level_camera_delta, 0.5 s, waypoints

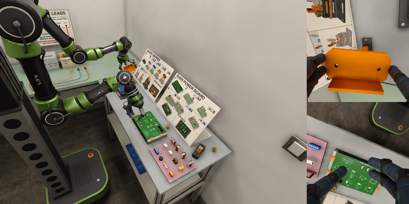R -54 654 646, 0 100 0, -85 0 53, 35, tips 0 -27 145, 12 26 147, -12 26 147. L -160 689 1241, 35 90 25, -89 40 -22, 104, tips 0 61 146, 12 -61 147, -12 -61 147. Base. Camera 847, 4 64 76, 100 -7 0

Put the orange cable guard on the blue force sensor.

R501500500501501500499t500500500i500500500m500500500 L480500400506600539485t500493501i500504501m500505501 B500499500
